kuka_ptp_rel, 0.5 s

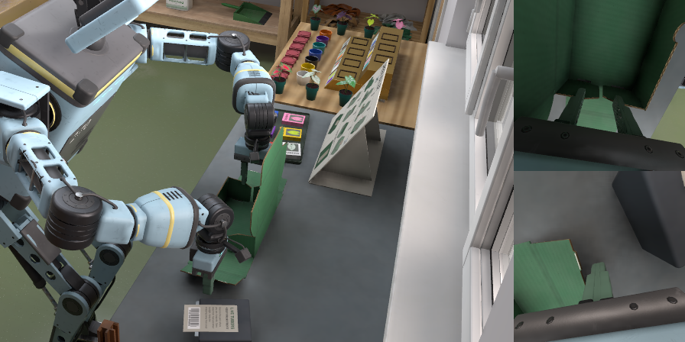R joints 114 45 -100 94 81 -79 51, 541 -280 29, 1 -8 -100, -2 -100 8, 0. L joints 118 26 -98 91 87 -81 -28, 541 109 80, 1 0 -100, -100 5 -1, 46. Torso joints 359. Base. Camera 862 -1343 1108, -18 81 -55, 96 26 8

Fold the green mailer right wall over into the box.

R: PTP_REL {A1 -2.19, A2 6.13, A3 5.90, A4 7.12, A5 2.40, A6 10.10, A7 0.40}
L: GRIP(46.9)
